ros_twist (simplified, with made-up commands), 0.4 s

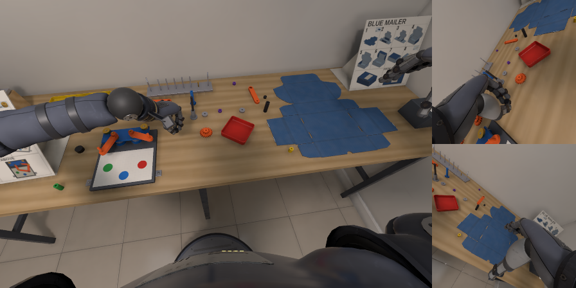R 379 -479 1128, 0 0 -100, 100 0 0, 96, tips 15 -12 123, 21 106 124, 4 106 125, -13 107 122, -28 104 102. L 520 76 923, 1 -1 -100, -80 60 -1, 7, tips 15 -35 124, 24 -58 126, 6 -54 125, -9 -40 58, -21 -40 53. Base. Camera 121 -10 1396, 55 -8 -83, -14 -99 0

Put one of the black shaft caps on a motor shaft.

right_twist: {linear: {x: 0.000, y: 0.000, z: 0.000}, angular: {x: 0.00, y: 0.00, z: 0.00}}
right_gripper: {position: 0.096}
right_thumb: {thumb_x: 0.000, thumb_y: 0.000, thumb_z: 0.000}
right_index: {index_x: 0.000, index_y: 0.000, index_z: 0.000}
right_middle: {middle_x: 0.000, middle_y: 0.000, middle_z: 0.000}
right_ring: {ring_x: 0.000, ring_y: 0.000, ring_z: 0.000}
right_little: {little_x: 0.000, little_y: 0.000, little_z: 0.000}
left_twist: {linear: {x: 0.050, y: 0.260, z: 0.013}, angular: {x: 0.01, y: -0.01, z: 0.56}}
left_gripper: {position: 0.000}
left_thumb: {thumb_x: -0.002, thumb_y: 0.000, thumb_z: 0.002}
left_index: {index_x: 0.000, index_y: 0.000, index_z: 0.000}
left_middle: {middle_x: 0.000, middle_y: 0.000, middle_z: 0.000}
left_ring: {ring_x: -0.001, ring_y: -0.002, ring_z: -0.002}
left_little: {little_x: -0.001, little_y: -0.002, little_z: -0.003}
cmd_vel: {linear: {x: 0.000, y: 0.000}, angular: {z: 0.000}}
